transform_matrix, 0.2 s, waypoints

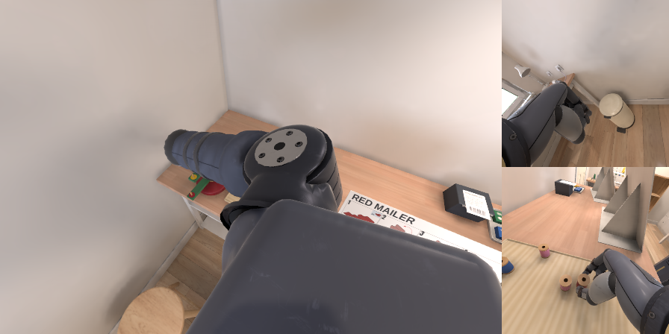R 66 -575 52, -12 -40 -91, -96 30 0, 12, tips 15 27 124, 15 65 126, 6 44 64, -10 41 57, -22 41 52. L 338 410 119, 23 12 -97, -88 -41 -26, 0, tips 21 -44 80, 18 -48 125, 6 -43 74, -10 -40 66, -22 -39 60. Base. Head -71 52. Camera 74 -72 786, 20 -58 -79, -95 -32 0
right matrix: -0.269 -0.955 -0.125 0.066 -0.866 0.297 -0.402 -0.575 0.421 0.000 -0.907 0.052; gripper: 0.012; thumb: 0.015 0.027 0.124; index: 0.015 0.065 0.126; middle: 0.006 0.044 0.064; ring: -0.010 0.041 0.057; little: -0.022 0.041 0.052
left matrix: 0.425 -0.876 0.228 0.338 -0.905 -0.409 0.119 0.410 -0.011 -0.257 -0.966 0.119; gripper: 0.000; thumb: 0.021 -0.044 0.080; index: 0.018 -0.048 0.125; middle: 0.006 -0.043 0.074; ring: -0.010 -0.040 0.066; little: -0.022 -0.039 0.060
base: 0.000 0.000 0.000
head: -1.240 0.909

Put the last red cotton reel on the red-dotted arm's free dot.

right matrix: -0.264 -0.957 -0.122 0.117 -0.868 0.290 -0.403 -0.547 0.421 -0.001 -0.907 0.104; gripper: 0.000; thumb: 0.016 0.034 0.122; index: 0.015 0.059 0.124; middle: 0.007 0.044 0.066; ring: -0.011 0.042 0.058; little: -0.021 0.040 0.052
left matrix: 0.414 -0.881 0.229 0.338 -0.910 -0.399 0.114 0.410 -0.009 -0.256 -0.967 0.118; thumb: 0.022 -0.045 0.081; index: 0.017 -0.048 0.125; middle: 0.006 -0.043 0.075
